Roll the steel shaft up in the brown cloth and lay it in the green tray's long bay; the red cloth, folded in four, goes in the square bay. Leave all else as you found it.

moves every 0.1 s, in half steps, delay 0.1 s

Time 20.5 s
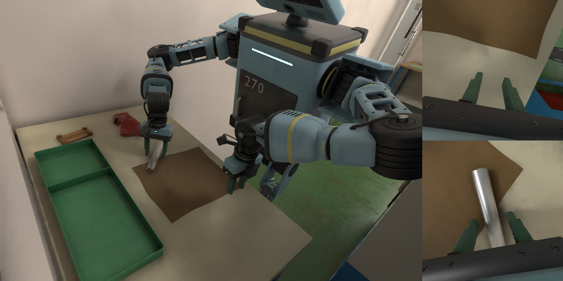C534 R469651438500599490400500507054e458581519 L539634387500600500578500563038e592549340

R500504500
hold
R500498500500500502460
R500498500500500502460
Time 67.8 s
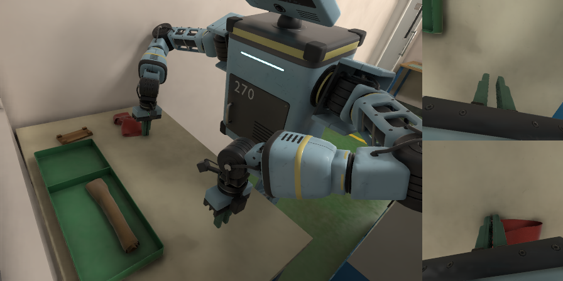C534 R450653477494600495422492438003e457565549 L526631353500600500577500563015e589548321

R496468498500500496500 L498496504504500502500
R496450496500500494500 L496494506506500504503
R496432494500500494500 L493492510510500509500
R494420492500500492504 L491490513513500511500
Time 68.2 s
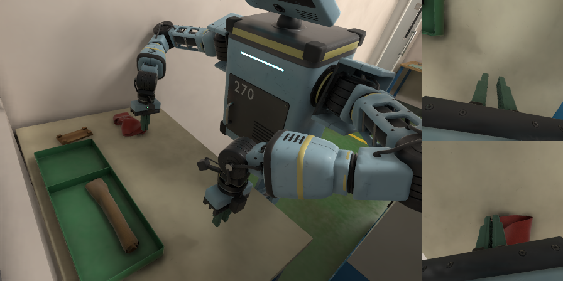C534 R450645476497600495422494438003e458563550 L525631354498600503577500563018e590548320

R491406487500498492500e500470504 L487486517517500513500
R489398485498498492500 L485484519519500515504
R489396483499500490500 L483480521521500517500
R489398481497500490500 L485480523523500519503
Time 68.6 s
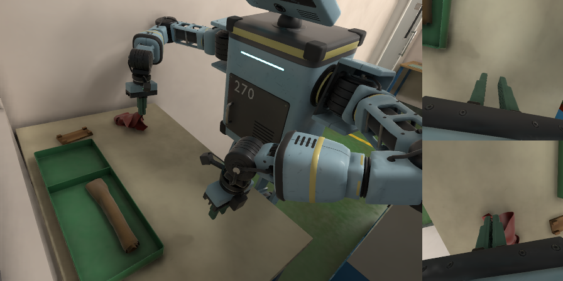C534 R447624473502600494422498437003e458557552 L522627358487598516577500564022e595549320

R487396477494500492500 L482478525525500520500
R487396477494500494500 L482478525525500520503
R489396477494500494500 L483478523523500519500
R491396477494500494500 L483476523523500519500
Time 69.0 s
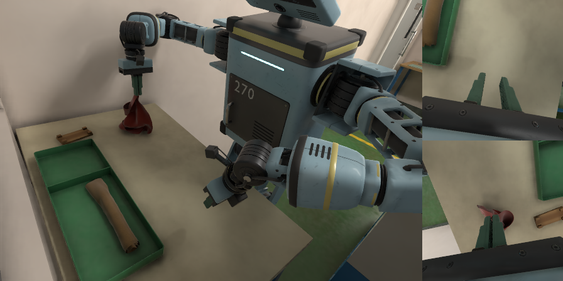C534 R445601469508599490422500437003e457553550 L519623363473591533577500563028e602552319

R498398474492500494500 L483476523525500520500
R504402470492500494500e482472469 L483476523525500520505
R512408463492500494500e480468463 L485476523525500520500
R519416453492500494500 L485476523523500519503
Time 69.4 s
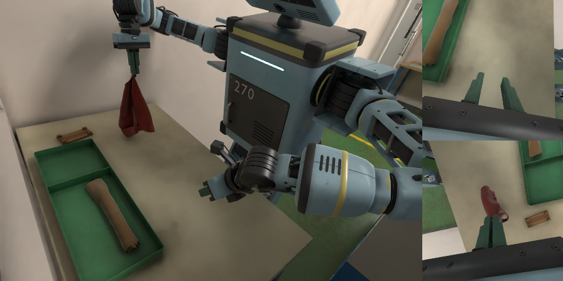C534 R445578463513598485422500437003e453548544 L515617368461578548577500563033e607556319

R530428442492498494500 L483474523523500521500
R540440434492498494500 L483476523525500520500e512518503
R548454427492500494500 L485476521525500520500
R557468421492500494500 L485474519523500519505
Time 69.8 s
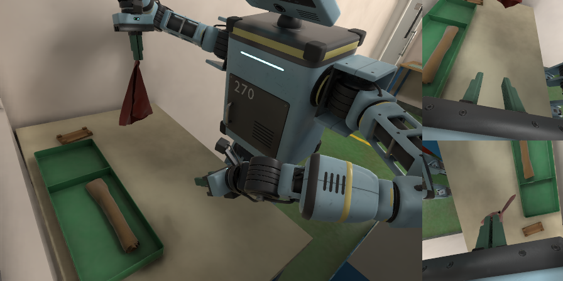C534 R453562447518596479423500437003e447541529 L511611374449559562577500563036e611561320

R561480418494500496500 L487476517521500517500
R563486418496500496500e486476427 L487478517519500515500
R561494424496500496500e490478431 L491482515517500513500
R556500431496500496500e494486438 L493486512513502511500
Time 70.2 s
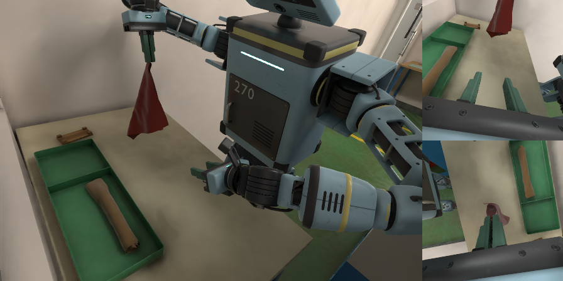C534 R465559431520595476423501437003e444538517 L508607377444545569577500563041e612566321

R545500445496500498500 L496490508510502509500
R535498456 L496492506506500506500
R526502469498500498500
R517502481
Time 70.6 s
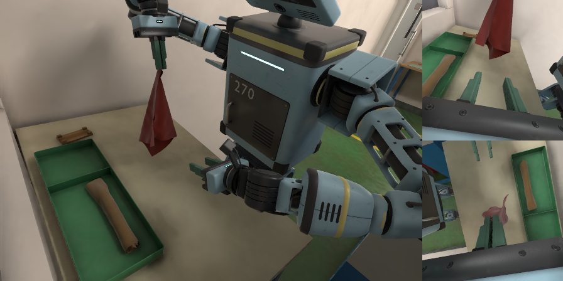C534 R474559420522594474423500437003e443535504 L507605379442537572578500563041e613569322

R507500490
hold
hold
hold
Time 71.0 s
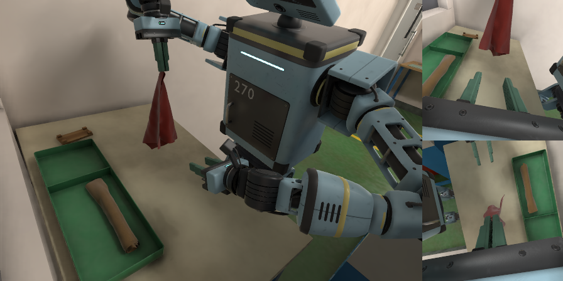C534 R476559418522594474423500437003e443535502 L507605379442537572578500563041e613569322

hold
hold
hold
hold
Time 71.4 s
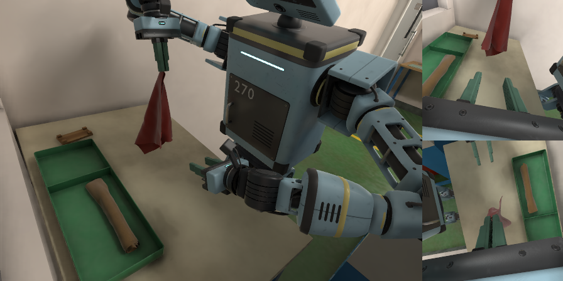C534 R476559418522594474423500437003e443535502 L507605379442537572578500563041e613569322

hold
hold
hold
hold
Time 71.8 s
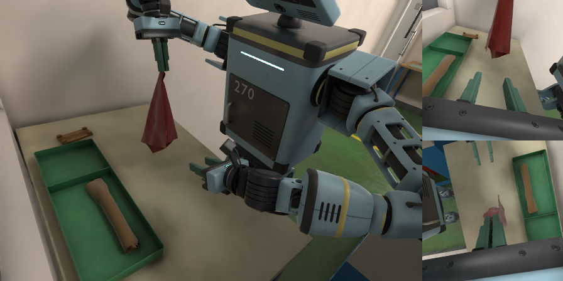C534 R476559418522594474423500437003e443535502 L507605379442537572578500563041e613569322

hold
hold
hold
hold
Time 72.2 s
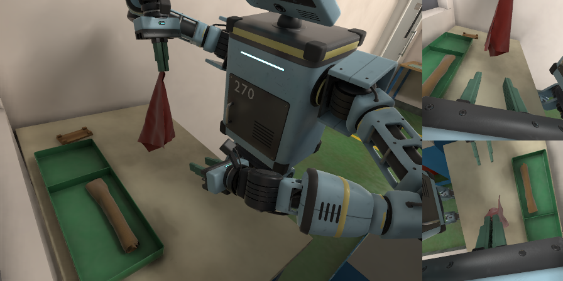C534 R476559418522594474423500437003e443535502 L507605379442537572578500563041e613569322

hold
hold
hold
hold
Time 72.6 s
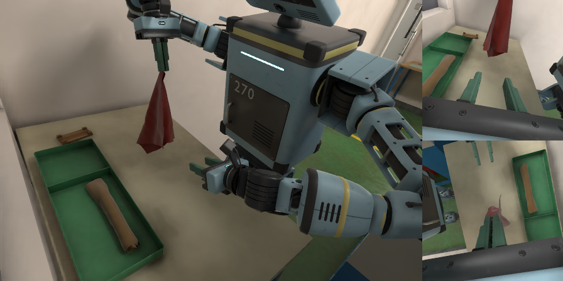C534 R476559418522594474423500437003e443535502 L507605379442537572578500563041e613569322

hold
hold
hold
hold
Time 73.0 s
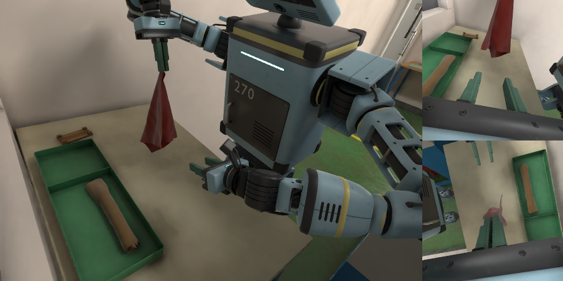C534 R476559418522594474423500437003e443535502 L507605379442537572578500563041e613569322

hold
hold
hold
hold
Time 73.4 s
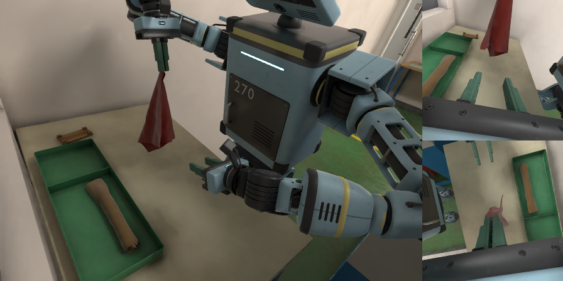C534 R476559418522594474423500437003e443535502 L507605379442537572578500563041e613569322

hold
hold
hold
hold
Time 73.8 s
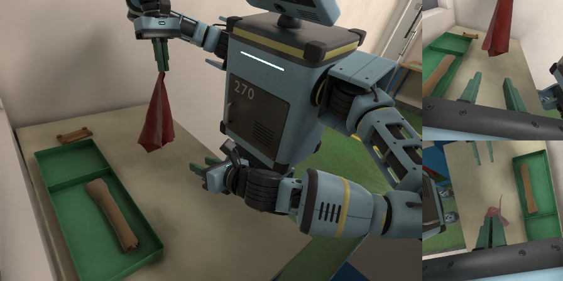C534 R476559418522594474423500437003e443535502 L507605379442537572578500563041e613569322

hold
hold
hold
hold
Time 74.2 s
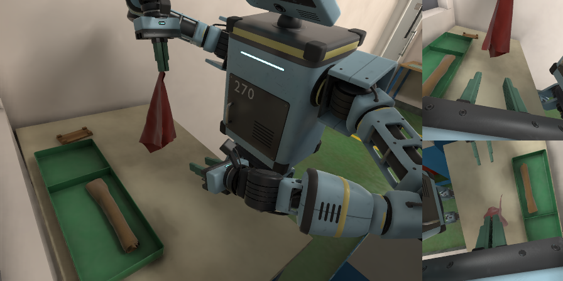C534 R476559418522594474423500437003e443535502 L507605379442537572578500563041e613569322

hold
hold
hold
hold
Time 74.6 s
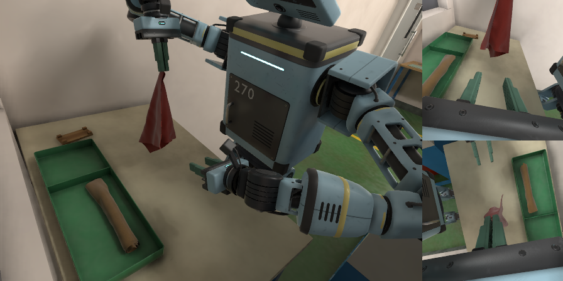C534 R476559418522594474423500437003e443535502 L507605379442537572578500563041e613569322

hold
hold
hold
hold
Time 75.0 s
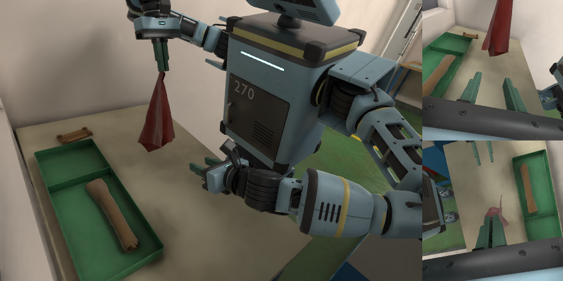C534 R476559418522594474423500437003e443535502 L507605379442537572578500563041e613569322

hold
hold
hold
hold
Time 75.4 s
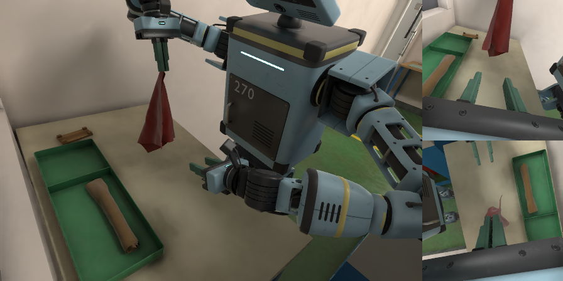C534 R476559418522594474423500437003e443535502 L507605379442537572578500563041e613569322

hold
hold
hold
hold
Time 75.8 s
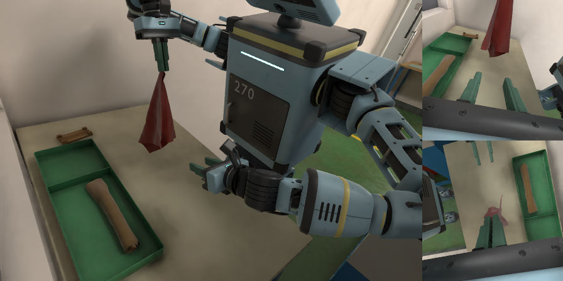C534 R476559418522594474423500437003e443535502 L507605379442537572578500563041e613569322

hold
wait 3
L486500503500506500500
L467498508500514500500
L445498513502522500500
